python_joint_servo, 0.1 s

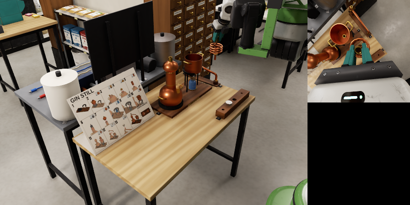R joints 97 109 -93 110 -95 67 60, 705 -335 367, 31 -29 -91, -68 -73 0, 21. Torso joints 436. Base. Camera 278 1081 921, 43 -71 -56, -87 -50 -4
arm.servo_j([1.694, 1.897, -1.623, 1.912, -1.654, 1.176, 1.042])
arm.gripper.move(0.021)
torso.move(0.436)
base.move(0.000, 0.000, 0.000)

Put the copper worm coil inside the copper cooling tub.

arm.servo_j([1.556, 1.908, -1.623, 1.785, -1.634, 1.211, 1.053])
arm.gripper.move(0.000)
